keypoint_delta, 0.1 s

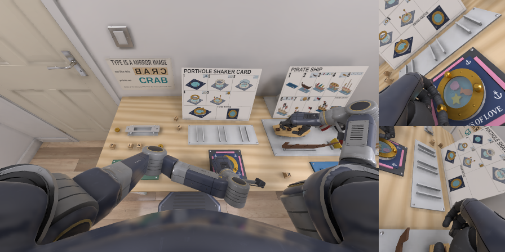R 494 556 314, 0 100 0, -87 0 49, 16, tips 17 25 107, 17 69 108, 7 44 74, -10 40 66, -22 39 59. L 154 639 148, 0 100 0, 1 0 -100, 3, tips 17 -34 106, 18 -58 108, 6 -45 62, -10 -43 56, -22 -42 51. Base. Head 0 58. Camera 666, 0 85 53, 100 0 0

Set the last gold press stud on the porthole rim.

R500500500504500498496500502t500500501i500500500m500500500r500500500l501501500 L499503501500500504500500495t500495498i501505497m500501501r500500500l500500500 B500500500
